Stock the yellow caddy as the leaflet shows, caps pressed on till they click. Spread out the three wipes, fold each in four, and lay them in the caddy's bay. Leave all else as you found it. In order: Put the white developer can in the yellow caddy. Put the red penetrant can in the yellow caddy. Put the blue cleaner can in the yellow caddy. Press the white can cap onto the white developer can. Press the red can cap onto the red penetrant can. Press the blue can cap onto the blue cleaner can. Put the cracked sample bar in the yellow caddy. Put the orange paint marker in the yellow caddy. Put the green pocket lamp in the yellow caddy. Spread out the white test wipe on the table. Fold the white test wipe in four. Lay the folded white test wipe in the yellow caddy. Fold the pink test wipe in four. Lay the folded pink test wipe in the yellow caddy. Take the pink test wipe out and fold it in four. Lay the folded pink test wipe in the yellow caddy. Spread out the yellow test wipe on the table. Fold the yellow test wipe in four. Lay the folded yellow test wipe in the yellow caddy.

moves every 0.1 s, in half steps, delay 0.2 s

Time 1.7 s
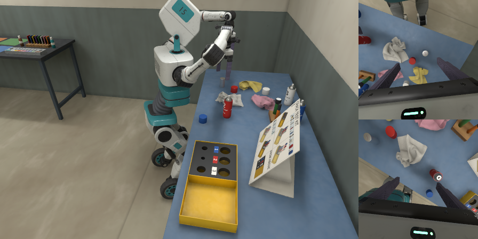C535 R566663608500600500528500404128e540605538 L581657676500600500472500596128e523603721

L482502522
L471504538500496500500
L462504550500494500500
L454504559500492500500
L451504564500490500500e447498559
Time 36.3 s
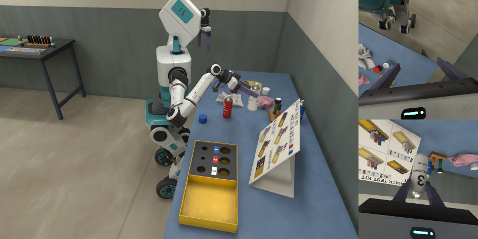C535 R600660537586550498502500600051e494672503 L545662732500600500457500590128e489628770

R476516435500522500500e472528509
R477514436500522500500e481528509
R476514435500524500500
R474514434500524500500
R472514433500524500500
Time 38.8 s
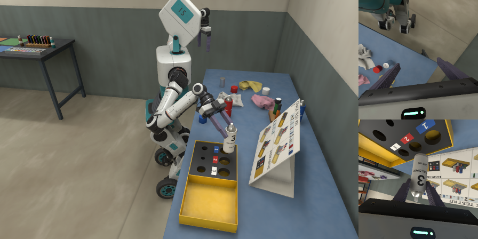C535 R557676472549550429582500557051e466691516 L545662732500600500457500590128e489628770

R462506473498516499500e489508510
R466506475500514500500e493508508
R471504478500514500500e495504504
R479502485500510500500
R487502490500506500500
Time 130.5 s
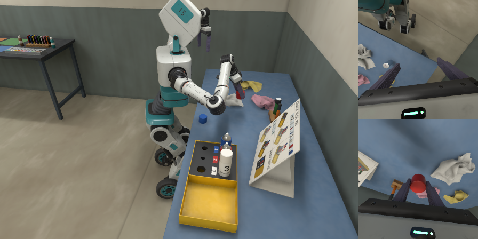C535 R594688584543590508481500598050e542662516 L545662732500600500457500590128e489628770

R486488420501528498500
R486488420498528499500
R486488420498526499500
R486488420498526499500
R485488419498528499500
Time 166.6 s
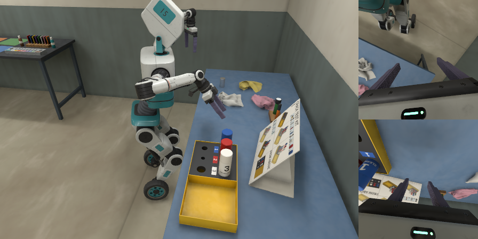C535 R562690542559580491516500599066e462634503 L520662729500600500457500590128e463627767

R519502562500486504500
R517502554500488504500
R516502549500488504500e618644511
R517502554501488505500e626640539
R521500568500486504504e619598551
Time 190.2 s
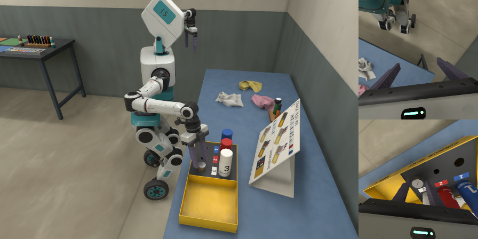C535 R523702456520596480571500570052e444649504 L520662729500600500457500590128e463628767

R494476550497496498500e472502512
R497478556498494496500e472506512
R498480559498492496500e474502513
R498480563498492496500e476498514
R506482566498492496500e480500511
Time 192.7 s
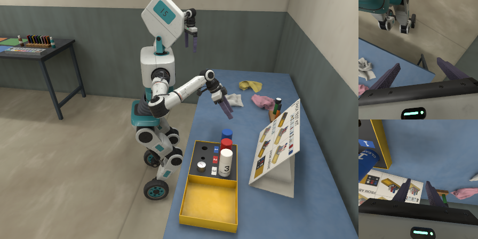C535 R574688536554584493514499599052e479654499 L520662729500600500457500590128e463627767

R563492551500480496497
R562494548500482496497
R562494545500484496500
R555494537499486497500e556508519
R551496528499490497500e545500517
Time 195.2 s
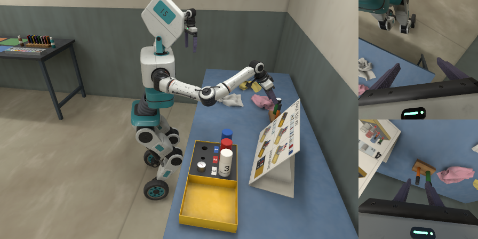C535 R639684565553584511481500598049e538658534 L520662729500600500457500590128e463627767

R506500501
hold
hold
hold
R503502499
R504506500
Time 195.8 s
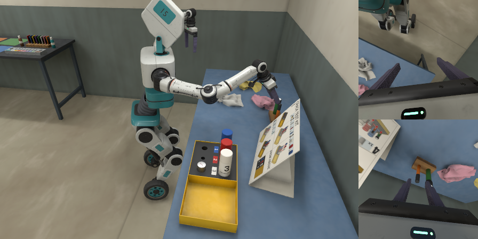C535 R640684565553584511481500598049e539657536 L520662729500600500457500590128e463627767

R508512502
R511514502500500500496
R512516503
R513518501500500500494
R513520501
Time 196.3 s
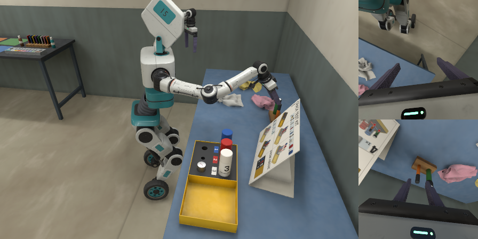C535 R642687566553584511481500598049e540658538 L520662729500600500457500590128e463627767

R512518503
R512516503
R513516501498500499496
R511516502
R510516503500500500500
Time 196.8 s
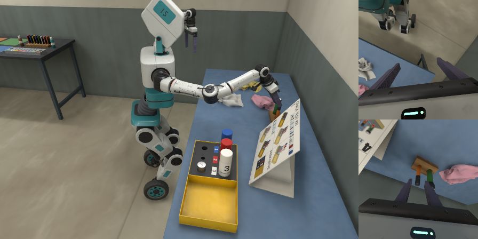C535 R646692566553584511481500598039e541659541 L520662729500600500457500590128e463627767

R510514503
R509514501500500500496
R509514501
R508514502
R508512502
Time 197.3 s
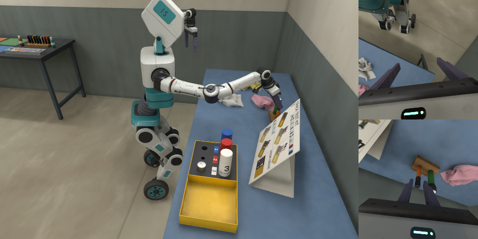C535 R649696567553584511480500598035e543660543 L520662729500600500457500590128e463627767

R506510501
R504508500
R503504502
hold
hold
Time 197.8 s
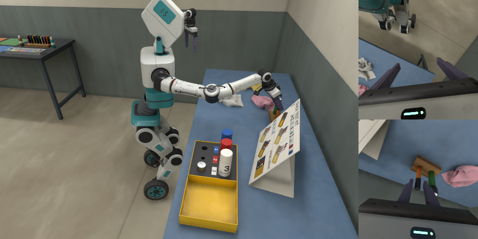C535 R650699567553584511480500598035e543661545 L520662729500600500457500590128e463627767

hold
R501500498500500500493
hold
hold
hold
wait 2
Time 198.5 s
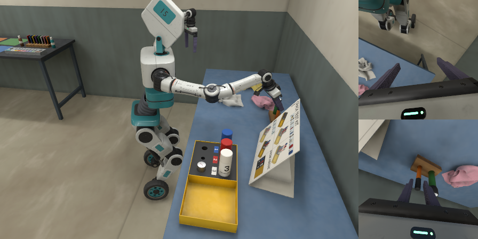C535 R651699567553584511480500598035e543661545 L520662729500600500457500590128e463627767

R500500500500500500493
hold
R500500500500500500493
hold
R500500500500500500493
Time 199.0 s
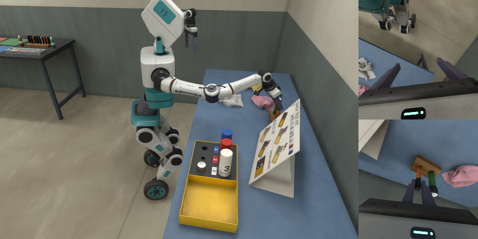C535 R651699567553584511480500598018e543661545 L520662729500600500457500590128e463627767

hold
R500500500500500500493
R500500500500500500504
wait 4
R500496500
R500492500
R499488502
R499486502
R500482500
R500480500
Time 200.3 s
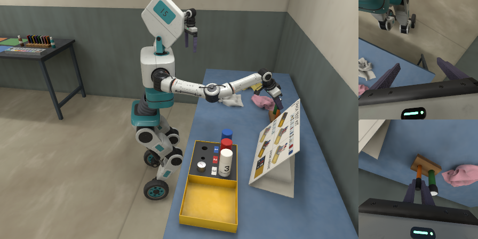C535 R650697567553584511480500598018e543659545 L520662729500600500457500590128e463627767

R500478500
R498478499
R494480499
R492478498
R490476497
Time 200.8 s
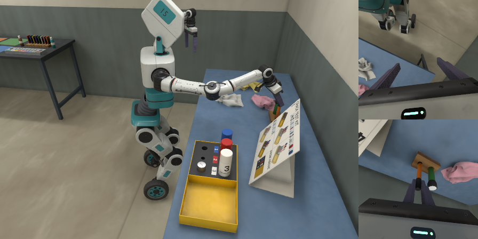C535 R650691567553584511480500598018e544657546 L520662729500600500457500590128e463627767

R489476498
R489480498
R491482499
R493486500
R496492500
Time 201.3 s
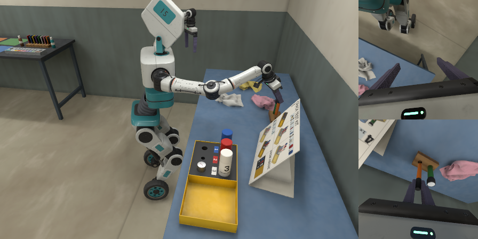C535 R647685567553584510480500598018e543655544 L520662729500600500457500590128e463627767

hold
hold
R490500497
R477498496500502500500
R463500492501504498500
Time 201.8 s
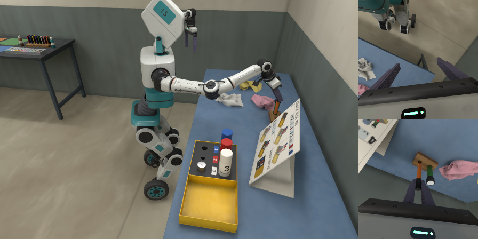C535 R646684567553584511480500598018e542655542 L520662729500600500457500590128e463627767

R449500489502506501500
R439502485502506501500
R436500486500506500500
R436500486500506500500
R436500486501506503500
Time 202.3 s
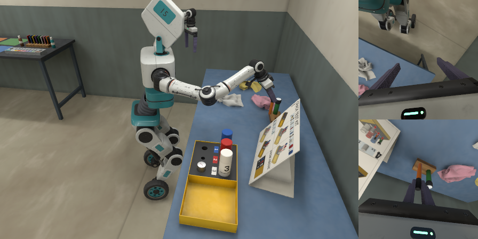C535 R635684564555583508485500599018e536658531 L520662729500600500457500590128e463628767

R434500487501506503500
R434500487502508501500
R435502485502508501500
R436500486502506501500
R436500486499506502500
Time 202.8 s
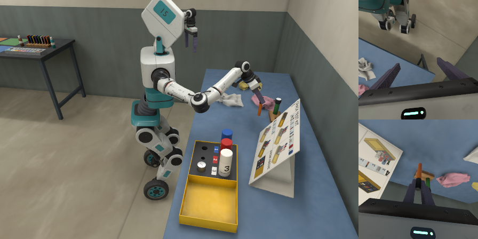C535 R616684560556583504492500600018e522660516 L520662729500600500457500590128e463628767

R436500483499508502500
R439498478502510501500
R443500471502510501500
R444502465501514503500
R445500459501516503500
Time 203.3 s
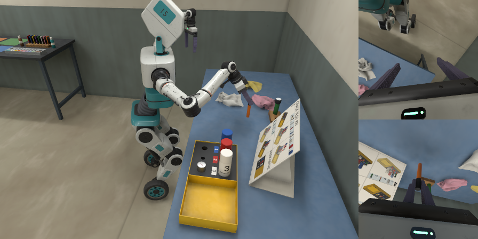C535 R599683554556583500500500600018e509660508 L520662729500600500457500590128e463628767

R446498457499516502500
R446500457499516502500
R447502455499518502500
R449500456501518503500
R448500458501516503500
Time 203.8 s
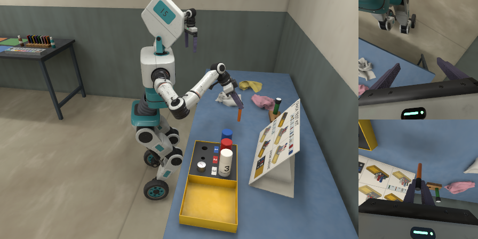C535 R583683543555583492515500599018e494657501 L520662729500600500457500590128e463627767

R446500457500516500500
R446500457500516500500
R449500456501518503500
R449500456501518503500
R447500455499518502500e443496499
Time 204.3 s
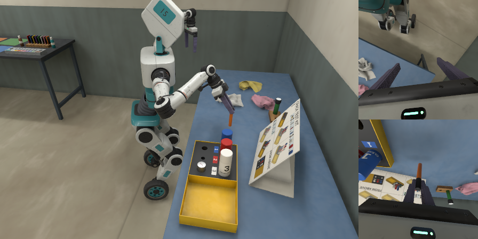C535 R569683531553583483531500595018e477654499 L520662729500600500457500590128e463627767

R449500456500516500500
R452500458502516501500
R458498457499518502500
R462496455499518502500
R462496455500516500500
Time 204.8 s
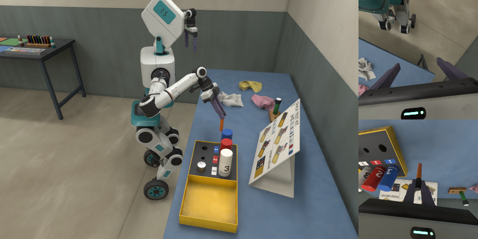C535 R555683519549584476546499589018e461653499 L520662729500600500457500590128e463628767

R463496456500516500500
R463496456499518502500
R464496454499518502500e465504508
R463496456500518500500e464506509
R463496456500518500500
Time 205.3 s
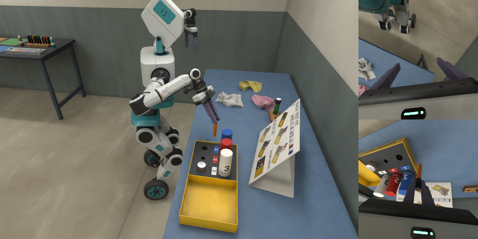C535 R545682507543584468560500580018e450652502 L520662729500600500457500590128e463627767

R463496456499518502500
R465496457499518502500
R468498456500516500500
R472498456500514500500
R481498461498510499500
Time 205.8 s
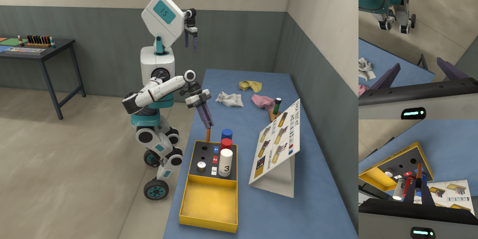C535 R535681494537584461572500569018e441652505 L520662729500600500457500590128e463627767

R488500465498508499500
R491502464500508500500
R492502463500506500500e499502502
R493500464500506500500e500504500
R492500465498506499500e502502501
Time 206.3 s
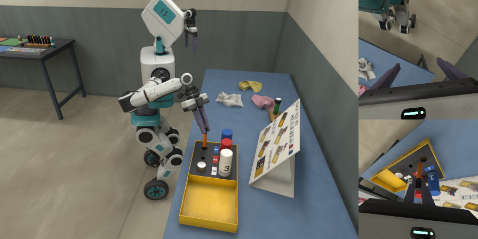C535 R531681484534584458578500562018e438652506 L520662729500600500457500590128e463627767

R491502467497506501500
R491502467500506500500
R494502471500506500500
R497506477
R498510487500502500500
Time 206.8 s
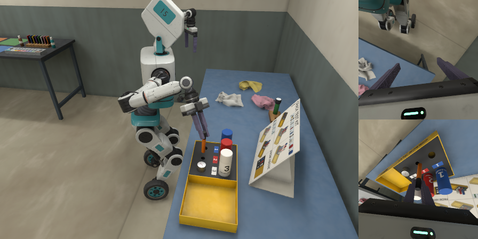C535 R529682474531584456582500558018e438652507 L520662729500600500457500590128e463628767

R499512495500502500500
R501512498
R500512500
R499508502
R500504500
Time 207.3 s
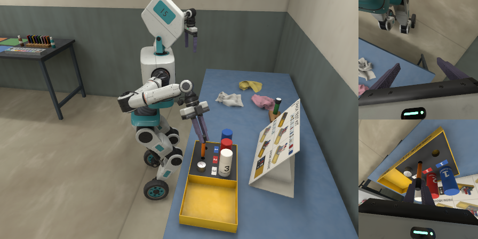C535 R529685472530584455583500556018e437652507 L520662729500600500457500590128e463628767

hold
R500500500
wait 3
R501502498
R503504499
R503504499
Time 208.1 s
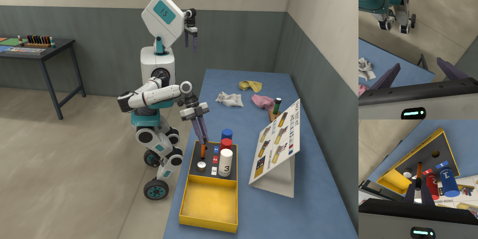C535 R529686472530584455583500556018e437652507 L520662729500600500457500590128e463628767

R503504499
R501506498
R500508500
R500508500
R500508500
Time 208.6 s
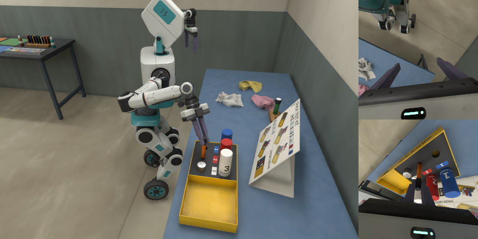C535 R529687471530584455583500556018e437652507 L520662729500600500457500590128e463628767

R500506500
R500504500
R500504500
hold
hold
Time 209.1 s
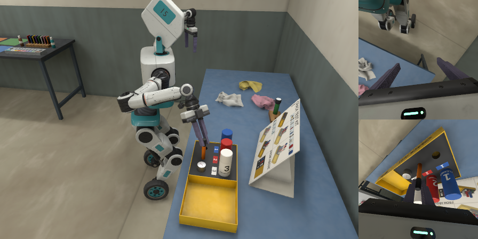C535 R529689471530584455583500556018e436652507 L520662729500600500457500590128e463628767

hold
R499502502
R499506502
R500512500
R500516500
R500518500
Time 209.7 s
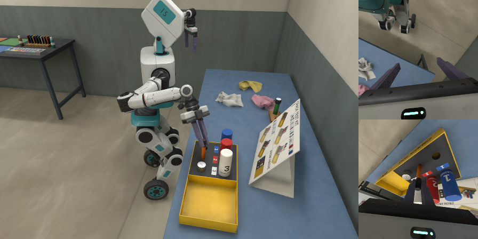C535 R529691471530584455583500556018e436652508 L520662729500600500457500590128e463628767

R500518500
R498518499
R500518500e497508501
R499518502e500510500
R499516502
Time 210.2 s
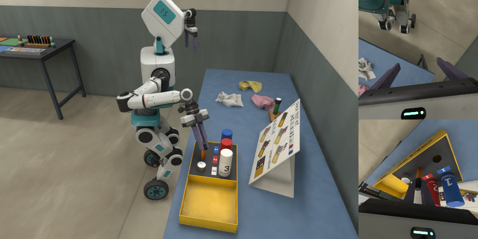C535 R529695471530584455583500556018e435652508 L520662729500600500457500590128e463628767

R500510500
R500504500
R500502500
hold
hold
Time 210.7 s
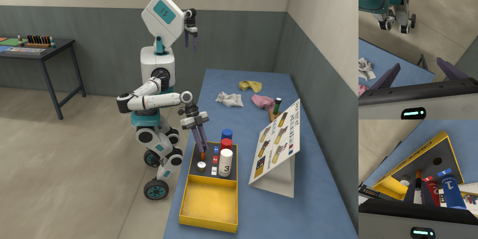C535 R529698471530584455583500556018e434654508 L520662729500600500457500590128e463627767

hold
R500500500500500500514
hold
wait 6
R498494503
R496488507
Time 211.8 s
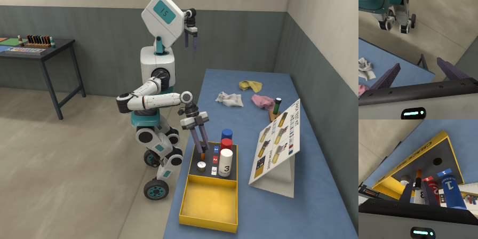C535 R529698471530584455583500556032e434654508 L520662729500600500457500590128e463627767

R494480510
R490476513
R490472517
R493470524500498500500
R503476534500492500500
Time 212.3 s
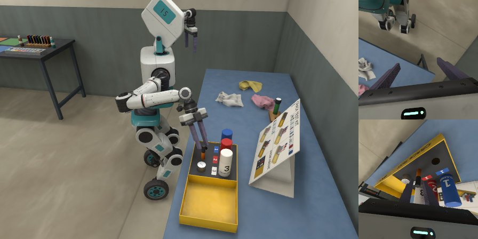C535 R527693474531584455583500556032e433653509 L520662729500600500457500590128e463627767

R513486542500486500500
R523492553500482500500
R529496561502478501500e515508490
R533500566502476501500
R535500567500476500500
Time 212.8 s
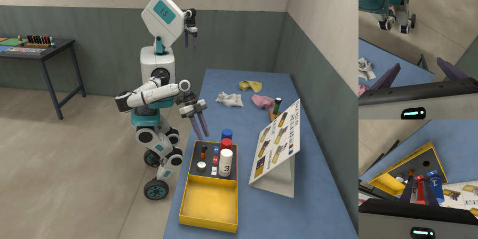C535 R531689487536584460574500567032e434653508 L520662729500600500457500590128e463627767

R535500567500476500500
R533500566501476498500
R533500566503476499500
R534500569502476501500e538506483
R536500565500476500500
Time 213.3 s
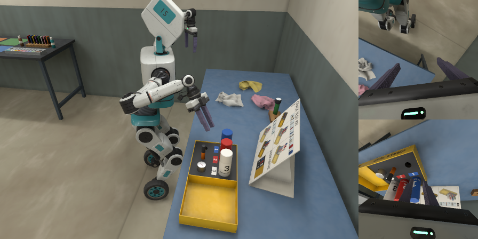C535 R540688506545584469557500582032e441653505 L520662729500600500457500590128e463627767

R538500562500478500506
R544500560501480498500
R552498558501480498512
R557496557501482498500
R560498556499484497505
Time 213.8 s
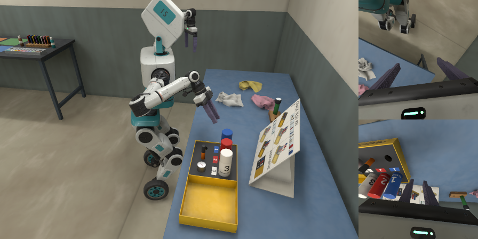C535 R552688523550584479539500592044e456653500 L520662729500600500457500590128e463628767

R559496553499484497500
R558496552499484497506
R559496553499484497500
R560496556501484498505
R560496556501484498500
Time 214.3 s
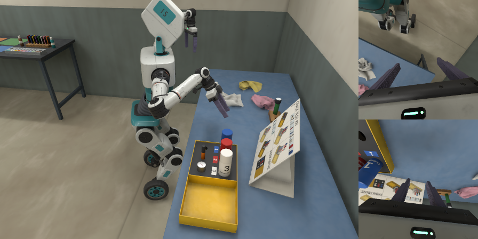C535 R568687538554583486524500597055e479655499 L520662729500600500457500590128e463628767

R558498555499484497506
R559496553499484497500e568506519
R558496552499484497505e561502519 Le500496500
R557498554500484496500
R558496552500484496504
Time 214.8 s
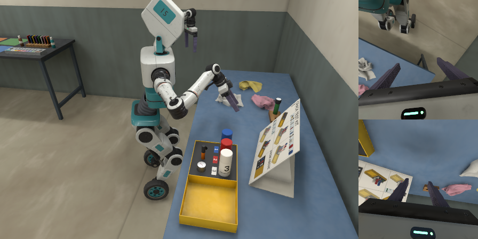C535 R584687553557582495509500600071e500658504 L520662729500600500457500590128e463627767

R554496546499486497500
R551498539501490498500
R547498530501494498500
R545498522500496500500
R544496516
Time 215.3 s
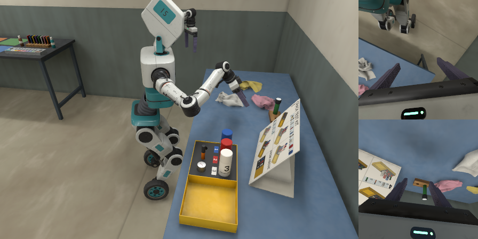C535 R599686565558581501498500600075e515660511 L520662729500600500457500590128e463627767

R542498515
R540498514
R540498514500498500500
R540498514
R540498514
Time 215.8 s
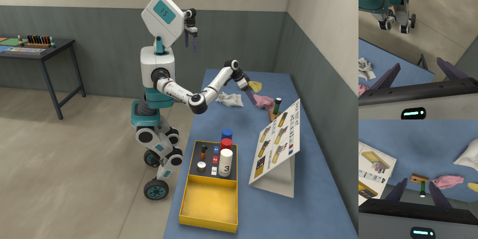C535 R611685569557582502497500600075e524660518 L520662729500600500457500590128e463627767

R540496514
R540496514
R542498515500498500500
R543498514
R543498514
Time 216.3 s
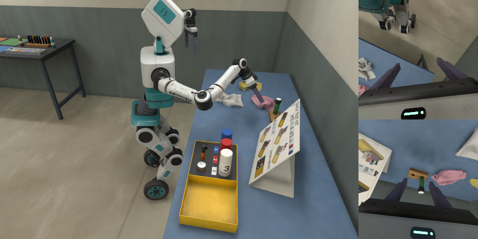C535 R622685574557582503496500600075e532659526 L520662729500600500457500590128e463627767

R542498515500500500500
R540498514
R540498514
R540498514500498500500
R540498514
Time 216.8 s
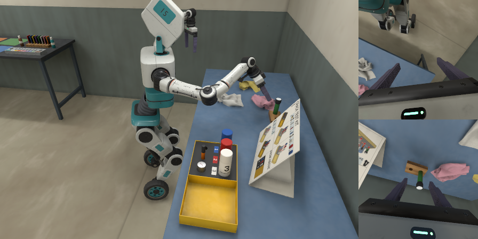C535 R632684577556583503495500600075e538658534 L520662729500600500457500590128e463627767

R537498512
R533496510
R522498506498500499500
R511500504
hold
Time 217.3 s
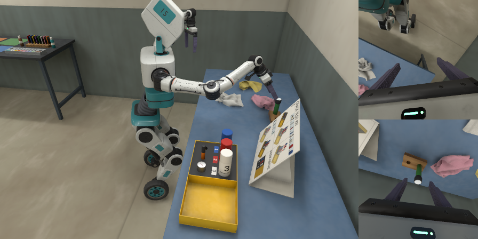C535 R643684581555583503494500600075e543655545 L520662729500600500457500590128e463627767

R503500499
hold
R500500500
hold
R503502499
R504506500500500500496
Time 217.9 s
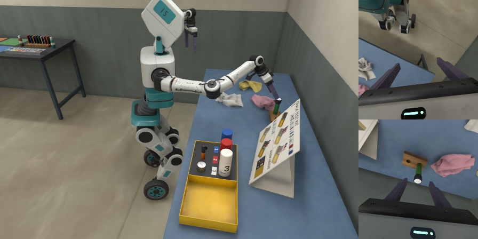C535 R643684581556583503494500600075e544655546 L520662729500600500457500590128e463627767

R506512501
R509514501500500500493
R512518500
R513520501
R513520501
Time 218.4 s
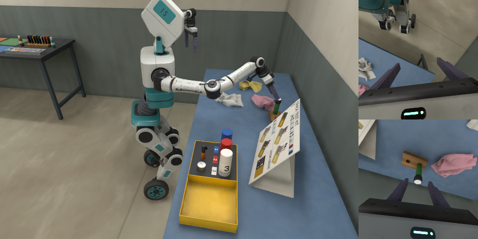C535 R646687581556583503494500600068e544656547 L520662729500600500457500590128e463627767

R512518500500500500495
R512516500
R512514500
R511514502
R509514501500500500494
